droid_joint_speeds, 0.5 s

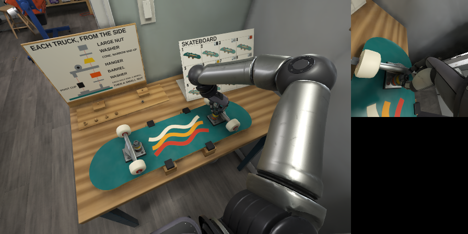R joints 127 49 27 92 -83 -92 153, 441 -376 124, 0 0 -100, -59 -81 0, 10, tips 12 24 105, 13 54 105, 6 38 53, -8 36 47. Torso joints 789. Base. Head -25 52. Camera 120 -34 635, 56 -26 -79, -42 -91 0

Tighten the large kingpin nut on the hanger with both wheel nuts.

[0.88, 0.62, -0.68, 0.72, -1.12, 0.69, -1.45, 0.80, 0.002, -0.005, 0.000, 0.000, 0.007, 0.000, -0.002, -0.001, 0.017, 0.000, -0.003, 0.013, 0.000, 0.000, 0.000, 0.000, 0.00, 0.00]
